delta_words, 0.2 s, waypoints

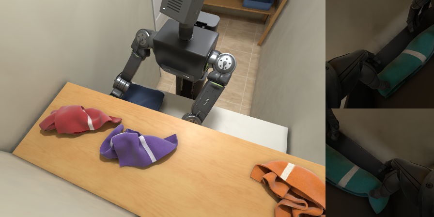R -450 938 171, -5 94 -34, -38 -34 -86, 56, tips 13 5 104, 18 74 105, 3 74 105, -11 74 102, -23 75 92. L -291 940 108, -27 94 -22, 54 34 77, 57, tips 13 -5 104, 17 -74 105, 3 -74 106, -11 -74 102, -23 -76 91. Base. Camera 1009, -5 89 46, 100 6 0

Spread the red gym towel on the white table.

R right 5 up 30 away 10 tipnear 1t500500500i500500500m500500501r501499500l501500500 L right 5 up 30 away 10 tipaway 0 close 1t500500500i500500499m500500500r500500500l500500501 B500499500
